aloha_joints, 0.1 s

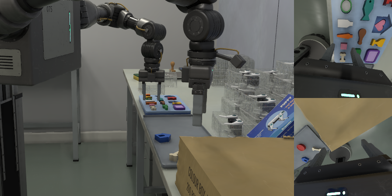R joints 110 22 -114 87 -75 19 154, 582 -206 204, 0 0 -100, 0 -100 0, 110. L joints 102 90 -118 118 -75 -8 36, 307 548 64, 0 0 -100, 99 15 0, 51. Torso joints 686. Camera 656 -1138 452, -21 95 -22, 98 22 2
[1.775, 1.565, -2.067, 2.058, -1.311, -0.138, 0.628, 0.46, 1.918, 0.378, -1.989, 1.511, -1.306, 0.338, 2.681, 1.00, 0.686]

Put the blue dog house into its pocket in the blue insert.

[1.734, 1.401, -2.073, 2.184, -1.270, -0.167, 0.716, 0.47, 1.918, 0.378, -1.990, 1.512, -1.304, 0.338, 2.682, 1.00, 0.687]
